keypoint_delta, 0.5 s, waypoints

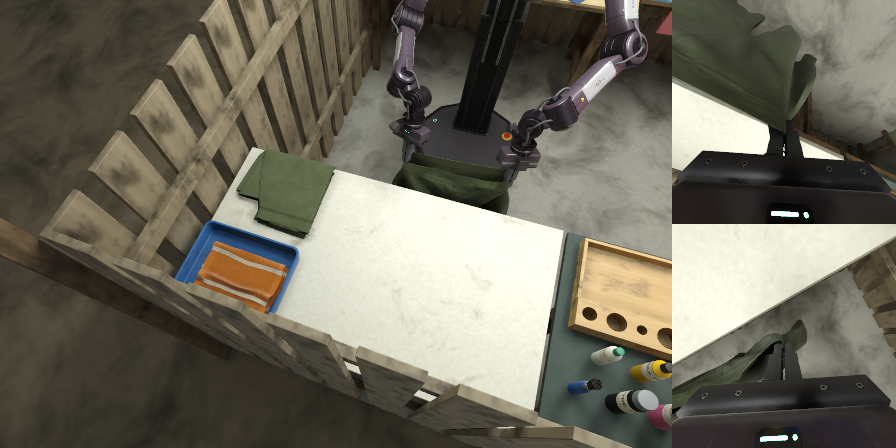R 130 1151 829, -13 94 -33, -72 14 68, 3. L 439 1151 706, -13 93 -33, 99 14 0, 2. Base. Camera 1211, -8 89 45, 100 9 0

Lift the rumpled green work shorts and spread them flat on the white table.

R495502495491497498508499498 L500501493494500503505497492
